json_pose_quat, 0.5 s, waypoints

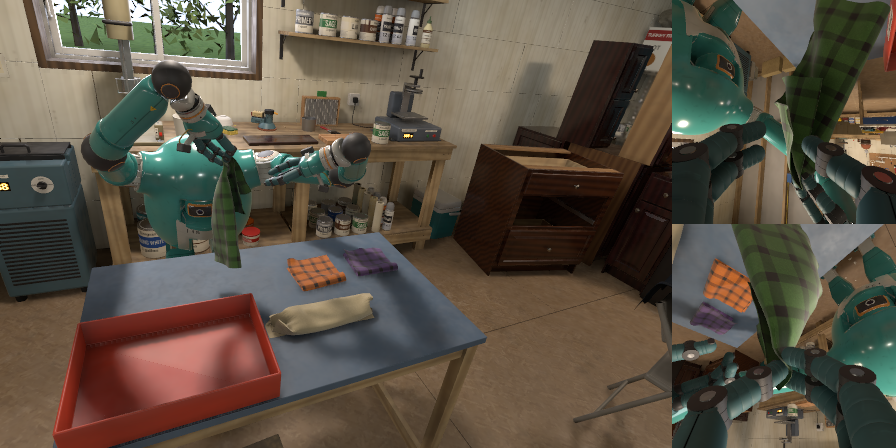R 465 21 383, -38 45 -81, -72 -69 -5, 0, tips 0 -5 142, 12 6 145, -12 6 145. L 492 140 333, -47 -74 -48, 85 -53 -1, 31, tips 0 24 145, 12 -23 147, -12 -24 146. Base. Camera 1376 -113 689, -79 40 -46, 40 91 11
{"right": {"position": [0.465, 0.021, 0.383], "rotation": [0.144, -0.878, 0.365, 0.275], "gripper": 0.000, "thumb": [0.000, -0.005, 0.142], "index": [0.012, 0.006, 0.145], "middle": [-0.012, 0.006, 0.145]}, "left": {"position": [0.492, 0.140, 0.333], "rotation": [0.243, 0.751, 0.420, -0.447], "gripper": 0.031, "thumb": [0.000, 0.024, 0.145], "index": [0.012, -0.023, 0.147], "middle": [-0.012, -0.024, 0.146]}, "base": [0.000, 0.000, 0.000]}

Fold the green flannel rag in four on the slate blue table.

{"right": {"position": [0.465, 0.021, 0.384], "thumb": [0.000, 0.010, 0.133], "index": [0.012, -0.007, 0.138], "middle": [-0.012, -0.007, 0.139]}, "left": {"position": [0.477, 0.102, 0.321], "rotation": [0.228, 0.769, 0.394, -0.448], "gripper": 0.030, "thumb": [0.000, 0.024, 0.146], "middle": [-0.012, -0.023, 0.146]}}
